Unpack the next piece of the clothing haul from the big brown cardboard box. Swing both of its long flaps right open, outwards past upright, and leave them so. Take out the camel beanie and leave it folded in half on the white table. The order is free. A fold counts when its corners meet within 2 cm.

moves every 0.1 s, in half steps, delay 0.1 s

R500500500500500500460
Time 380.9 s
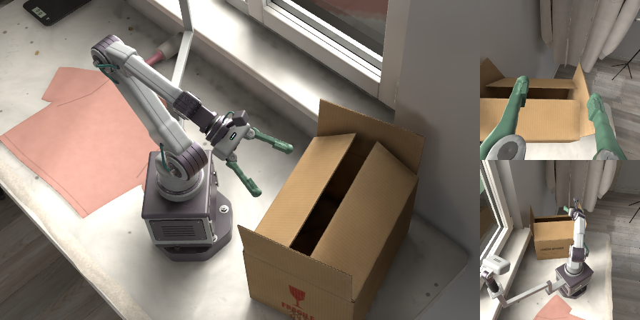C554 R492812456577544454442517420100

R505506503493490507460
R513514506483476519460
R519520507474466527460
R520522509468458528460
R522524508466454528460
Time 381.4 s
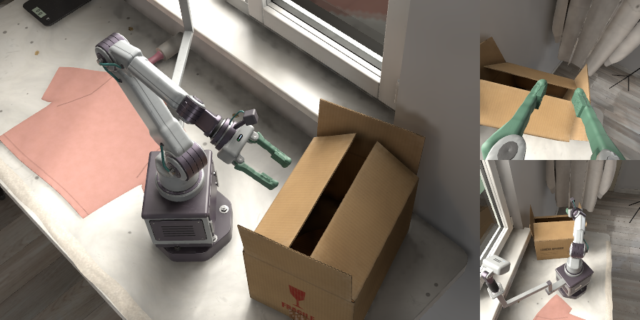C554 R495817458578551464462493408030

R524526510465450529469
R524526512463446529500
R524526512460442527500
R524528510460440524500
R524530510459438520500
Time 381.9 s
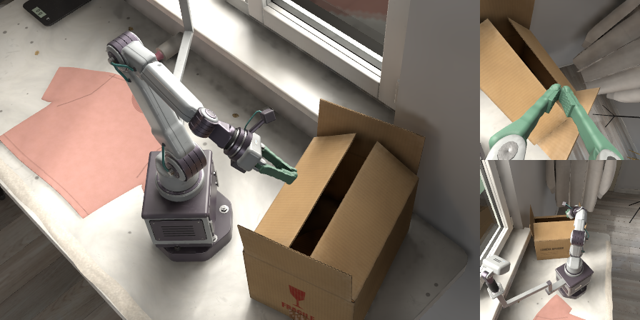C554 R502824460577562484518456412000

R524528512460436517500
R524528512462434515500
R524528512461432511500
R524528510463432507500
R526528510464432504500
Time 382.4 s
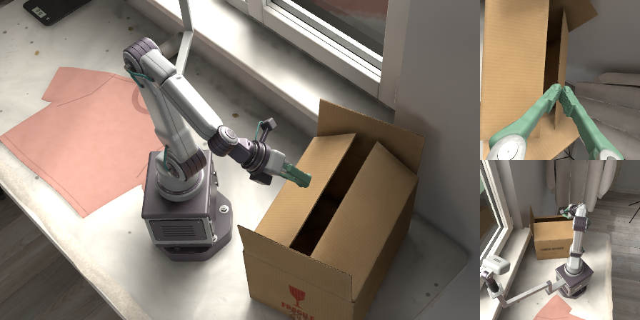C554 R509832464571570507567436462000

R524528510464432500500
R522528510465432498500
R524526510466430494500
R524526512470428491500
R524528512471430487500
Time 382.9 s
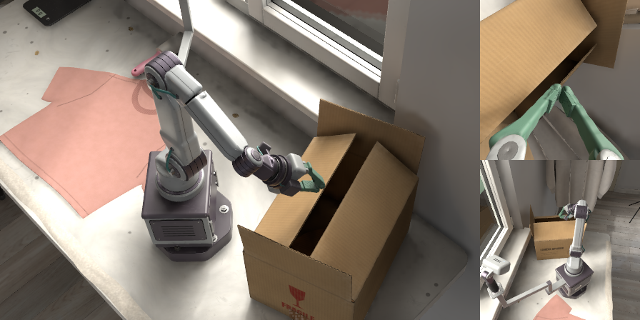C554 R516840466561574528568433531000

R522528510473432485500
R519522507477442486500
R515516505484456489500
R509508504493478493500
R502502502
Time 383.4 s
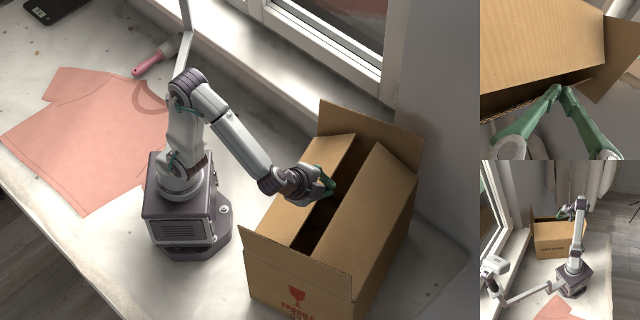C554 R521846469552574542537436567000

R500500500500500500500
hold
R502504502
R512520510
R524536518
R531542523
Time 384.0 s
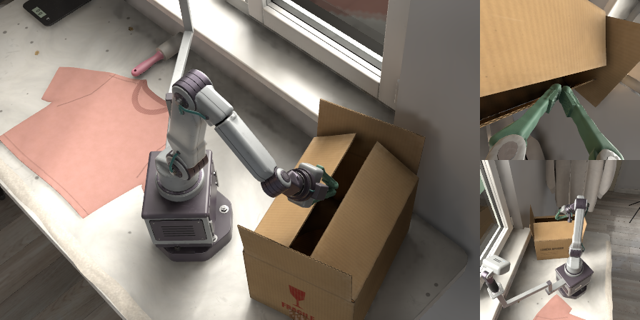C554 R523849470552574542537436568000

R533544523
R530542521
R529530517
R535500500498504498500
R541472480493506495500
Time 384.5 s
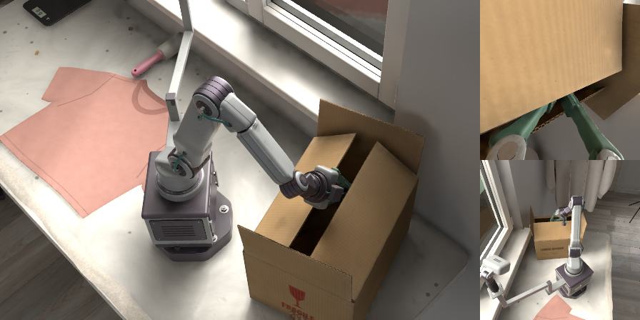C554 R533858475553574541537436567000

R550460471490508492500
R557458467488512490500
R561464465486514488500
R563470464484512489500
R564476462482512489500
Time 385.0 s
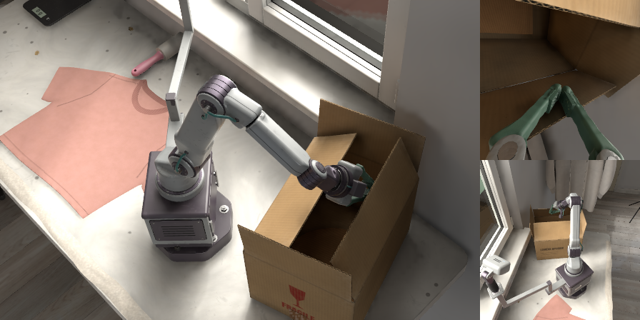C554 R548848466563573526539441571000

R566484460482512491500
R568494461482510493500
R568504461484508493500
R566514462485508495500
R560522463485506497500
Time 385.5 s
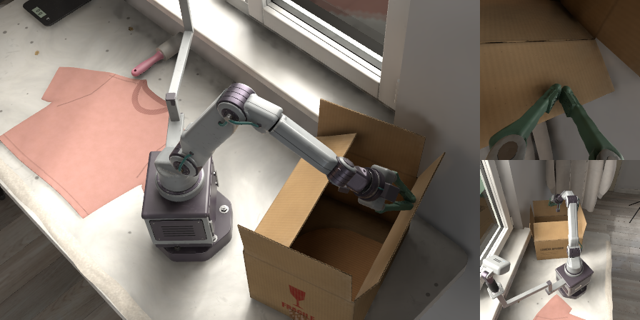C554 R567847456569572509542450576000

R551526468485504497500
R535526479489502498500
R494510503505498505500
R456494526521492515500
R429486543531488523500
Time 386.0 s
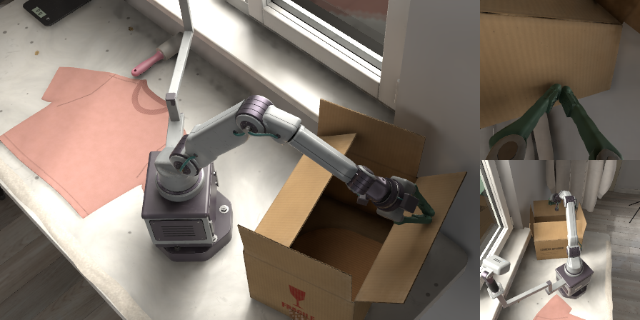C554 R570851454566574510543452577000

R416486552535484526500
R410490553537482526500
R408498553533482527500
R410510553525480526500
R412524550516478521500
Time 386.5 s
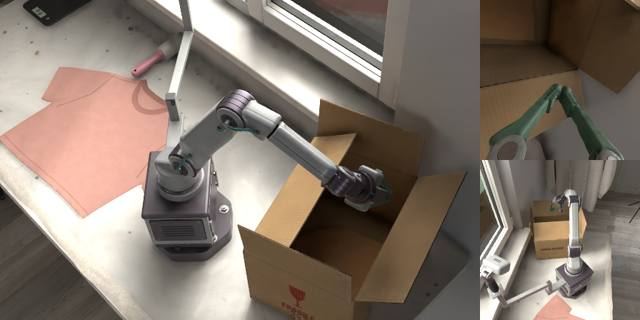C554 R549849466546580539545442568000

R417538547509478517500
R422542542502480514500
R430522539500484510500
R439494533499490506500
R446472530
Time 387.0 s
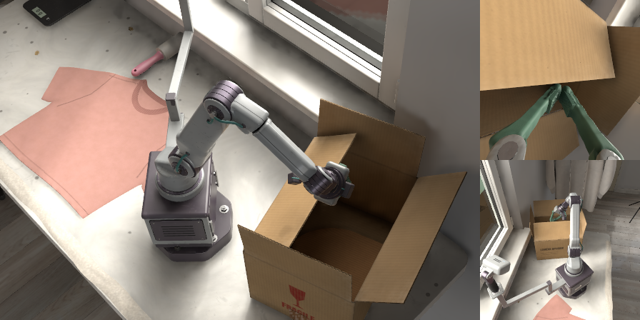C554 R526856478528583549540444573000

R452460527
R452458527502498502500
R452462527
R454468525
R461476521
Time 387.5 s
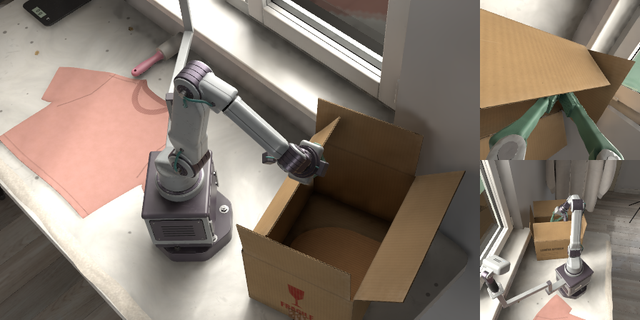C554 R514846485527583549540444573000

R480488512
R494498503
hold
R500500500
R506500497496500501540
R526504485489500504500
